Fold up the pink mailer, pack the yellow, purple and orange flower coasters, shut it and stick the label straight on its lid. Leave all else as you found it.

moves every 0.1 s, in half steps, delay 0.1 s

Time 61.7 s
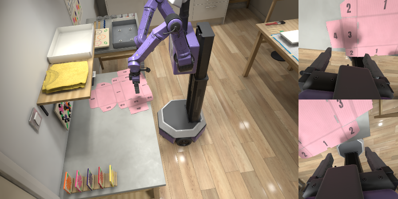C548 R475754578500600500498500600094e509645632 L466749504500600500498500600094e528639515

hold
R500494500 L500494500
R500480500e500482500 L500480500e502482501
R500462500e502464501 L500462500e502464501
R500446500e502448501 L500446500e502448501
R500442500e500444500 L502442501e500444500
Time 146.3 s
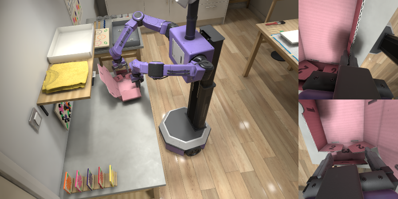C548 R431768567506600502407506465094e471685631 L464778535500600500596500527007e499683471

R520524504500506500500
R516524504500506502490
R514524504500506502500
R512524503500506502496
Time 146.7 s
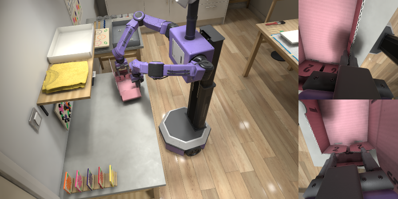C548 R435770568504600501406504467072e473686634 L464778535500600500596500527007e499683471

R508522503
R510520503502502498500
hold
R509520505
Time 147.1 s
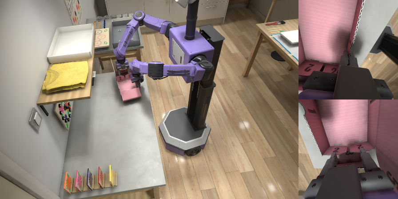C548 R435771568501600500405501469067e474686636 L464778535500600500596500527007e499683471

hold
hold
L498516498500498500527
hold
hold
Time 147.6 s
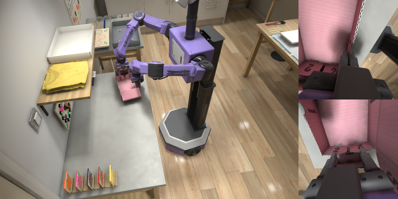C548 R435771568501600500405501469067e474686636 L464779534500600500596500527024e499684471

hold
L500488502
L500466502e505482491
L498438502e510466487
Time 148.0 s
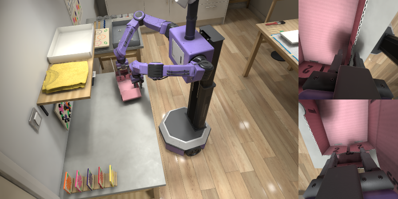C548 R435771568502600500405502469067e474686636 L464780534500600500596500528034e499684471

L498414500e512458483
L496402485509488495500
L490398461522464486500
L487412436537440478500
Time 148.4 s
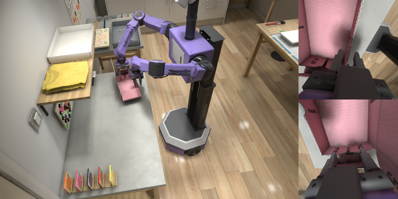C548 R435771568502600500405502469067e474686636 L464768534500600501596500529034e501678468

L485436424545422473500e547502368
L485462422552416470522e554524365
L485484424552414470500e559540370
L485502424554414470500
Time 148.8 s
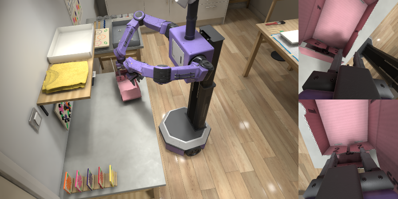C548 R435771568502600500405502469067e474686636 L462756524507597525578479559042e508676449

L484514426554412470500
L483526424554412470500
L481536421552412470500
L475546415552414470500
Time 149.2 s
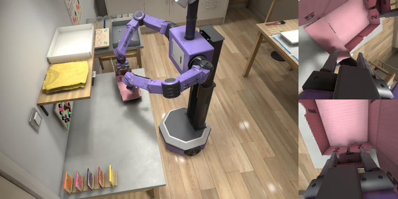C548 R435771568502600500405502469067e474686636 L460757511503583555537448577056e518684430

L472556408552414470500
L473552418543428475500
L482536444528454485500e548552469
hold
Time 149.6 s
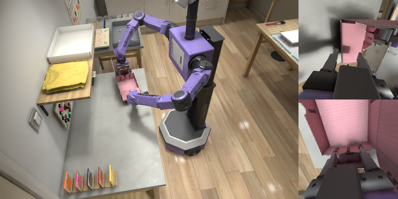C548 R435771568502600500405502469067e474686636 L456765497484565574492424565056e531695418

R506520505500500498500
hold
hold
hold
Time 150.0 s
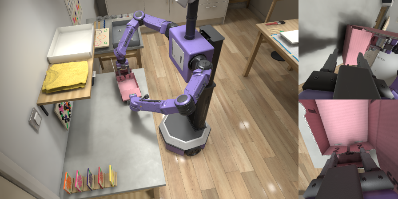C548 R435771568502600500405501469067e474686636 L455767494479561576484421559056e534699417

hold
L500500502
L502498504
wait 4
L499502506
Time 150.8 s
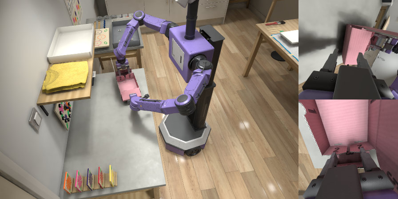C548 R435771568502600500405501469067e474686636 L455766494479561576484421559056e534698417

L493508527
L486514551
L480516568498500498500
L480514572494500497500
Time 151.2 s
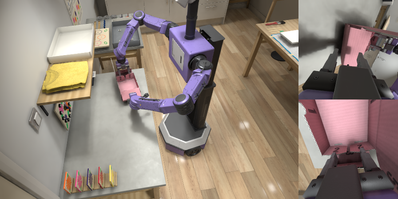C548 R435771568502600500405501469067e474686636 L454767499479561576484421559056e532699418

L483506562483500494500
L486500553471500493497
L487496547455500489500
L485498547443500486500e421380612
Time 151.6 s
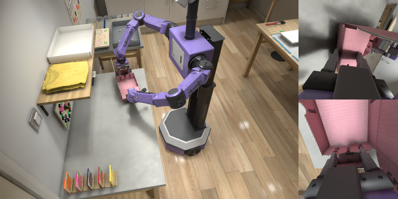C548 R435771568501600500405501469067e474686636 L452769509481569570482428567053e523694425

L485502545436500483500
L486508539432500482500
L489516529437498485500
L490524517443498487497
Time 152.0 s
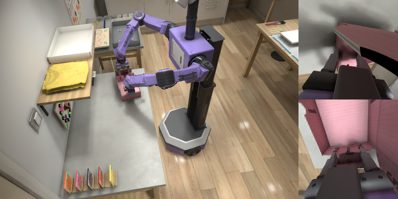C548 R435771568502600500405501469067e474686636 L450769516489590542477457587053e510675444

L483528506450498494500
L478528496451498503491
L477526491450498512500
L483524490451496521484e500472621
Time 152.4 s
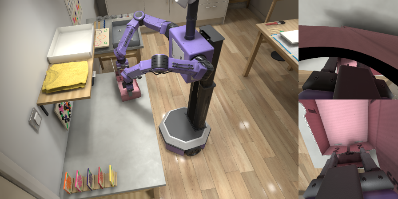C548 R435771568502600500405501469067e474686636 L448773516491599515474484595053e505668466

L487524490460496532500e512468610
L491526493474498537500e516470590
L495522493486500531500e508486539
Le494510483
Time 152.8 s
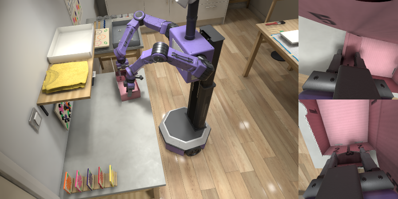C548 R436771568502600500405502470066e474686636 L446776514475596492473501596038e506663483

L498512500e485528436
Le482542413
L498502500500500500491e482554407
L499504494497498510500e489538434
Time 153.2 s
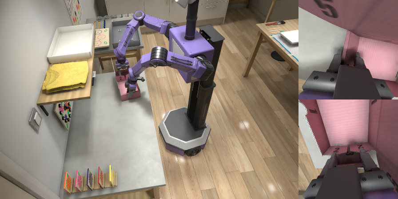C548 R436771568502600500405502470066e474686636 L446778514470595492474500597038e504666478

L502510486493498525490
L504514484489500541500e505482529
L505518489487500547500e504480557
L499512494486502549500e498496552
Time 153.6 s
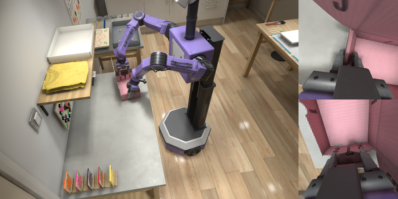C548 R436771568502600500405502470066e474686636 L446779512457589488473500596028e503669472

L489502495486500549500e492512533
L484494496490500539500e492518513
L488494497493500525481e494516501
L492496499
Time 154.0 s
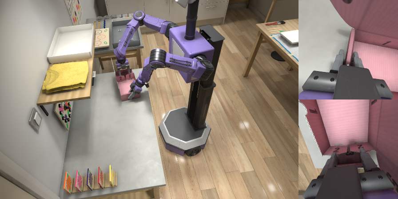C548 R436771568502600500405502470066e474686636 L446779511436575482473500596015e503669478

hold
hold
L496500500500498500495
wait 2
L496502500
L492506499496500500500
